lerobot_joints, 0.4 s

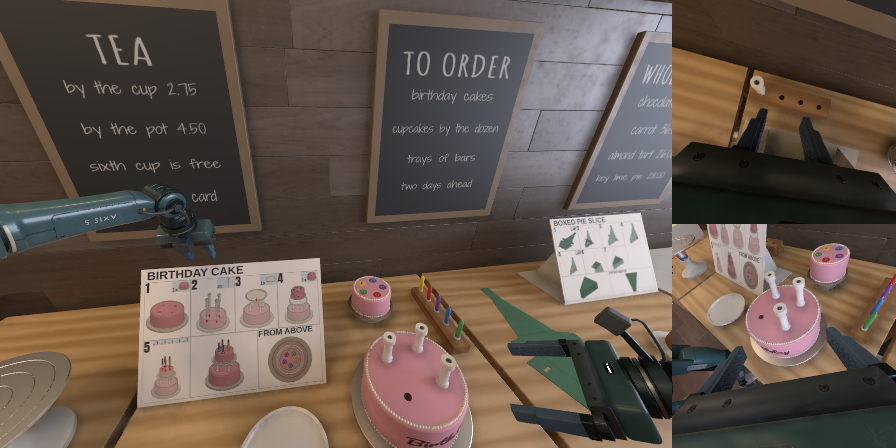R joints 5 46 9 120 -87 81 -41, 406 -232 201, 31 75 -58, 92 -38 -1, 110. L joints 120 63 -124 80 -92 64 40, 573 483 249, 41 17 -90, 38 -93 0, 45. Torso joints 393. Base. Camera 120 17 576, 90 17 -40, 19 -98 0
{"right_j1.pos": 4.5, "right_j2.pos": 46.5, "right_j3.pos": 9.1, "right_j4.pos": 120.1, "right_j5.pos": -86.6, "right_j6.pos": 80.9, "right_j7.pos": -40.9, "right_grip.pos": 100, "left_j1.pos": 119.8, "left_j2.pos": 62.7, "left_j3.pos": -124.2, "left_j4.pos": 80.3, "left_j5.pos": -92.3, "left_j6.pos": 64.4, "left_j7.pos": 39.6, "left_grip.pos": 41, "t1.pos": 392.8, "forward.pos": 0.0, "left.pos": 0.0, "turn_left.pos": 0.0}

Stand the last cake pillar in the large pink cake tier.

{"right_j1.pos": 4.6, "right_j2.pos": 46.5, "right_j3.pos": 9.2, "right_j4.pos": 120.2, "right_j5.pos": -86.6, "right_j6.pos": 81.0, "right_j7.pos": -40.8, "right_grip.pos": 100, "left_j1.pos": 109.5, "left_j2.pos": 61.4, "left_j3.pos": -120.9, "left_j4.pos": 66.8, "left_j5.pos": -91.2, "left_j6.pos": 59.0, "left_j7.pos": 34.8, "left_grip.pos": 41, "t1.pos": 392.1, "forward.pos": -0.2, "left.pos": -0.1, "turn_left.pos": 0.0}
